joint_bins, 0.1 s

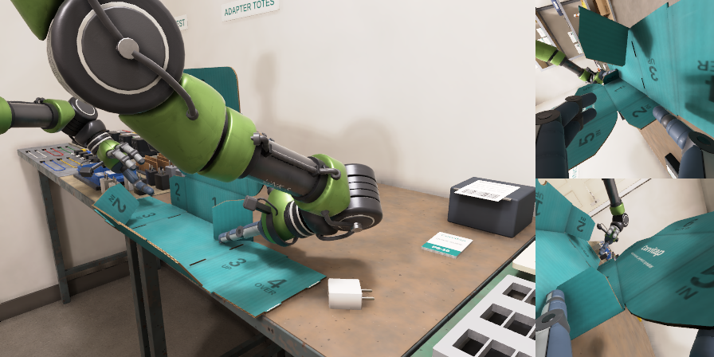R joints 16 17 46 53 -96 -97, 504 -113 95, 16 98 12, 40 -17 90, 126, tips 0 -90 138, 12 104 127, -12 102 129. L joints 24 1 82 38 -78 -132, 476 186 83, 8 -94 -33, 44 33 -83, 77, tips 0 48 146, 12 -46 146, -12 -46 146. Torso joints 747. Base. Camera 49 -602 299, 71 66 -26, 67 -74 -3

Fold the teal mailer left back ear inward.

128 128 128 128 128 128 255 128 130 131 128 127 129 128 128 128 123 135 118 128 133 130 162 128 128 128 128 128 128 128 128 128 128 128 128 128
